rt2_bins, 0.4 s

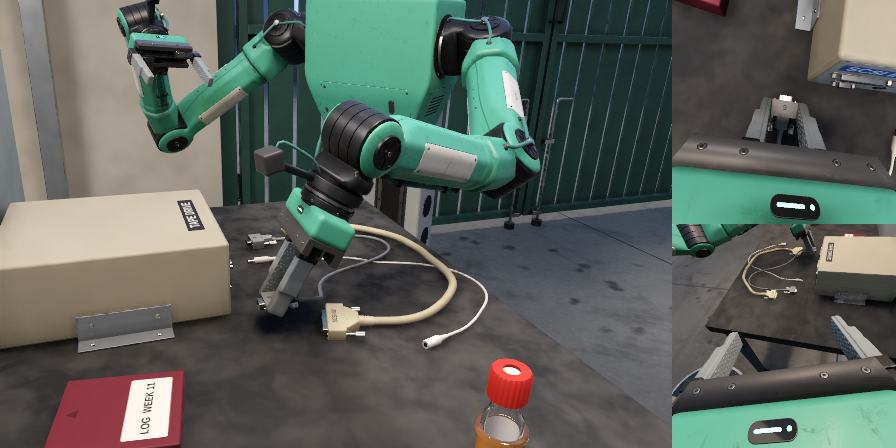R 511 -209 223, 34 82 -46, 93 -35 7, 110. L 845 248 38, 36 -31 -88, -66 -75 -1, 31. Camera 1327 588 351, -82 -45 -35, -49 87 4

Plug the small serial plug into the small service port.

0 128 128 128 128 128 128 0 95 91 125 129 129 135 255
